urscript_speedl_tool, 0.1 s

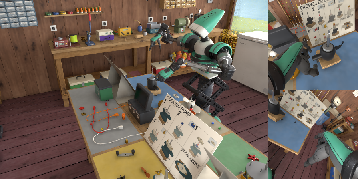R 192 575 1948, 0 100 0, -92 0 -40, 72, tips 15 -12 123, 15 106 124, 6 44 74, -10 40 66, -22 39 59. L 201 697 1492, -17 91 37, 92 0 40, 32, tips 15 -14 109, 16 -79 109, 6 -44 73, -10 -40 64, -21 -39 57. Base. Camera 1657, -1 46 89, 100 1 0

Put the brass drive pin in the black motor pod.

speedl(in_tool([0.000, 0.000, 0.000, 0.00, 0.00, 0.00]), a=5) # right
rq_move(65) # right
set_thumb([0.000, 0.000, 0.000]) # right
set_index([0.000, 0.000, 0.000]) # right
set_middle([0.000, 0.000, 0.000]) # right
set_ring([0.000, 0.000, 0.000]) # right
set_little([0.000, 0.000, 0.000]) # right
speedl(in_tool([-0.140, 0.161, 0.053, -0.03, -0.24, -0.02]), a=5) # left
rq_move(169) # left
set_thumb([0.000, 0.000, 0.000]) # left
set_index([0.000, 0.000, 0.000]) # left
set_middle([0.000, 0.001, 0.010]) # left
set_ring([0.000, 0.000, 0.000]) # left
set_little([0.000, 0.000, 0.000]) # left
set_base([0.000, 0.000, 0.00])
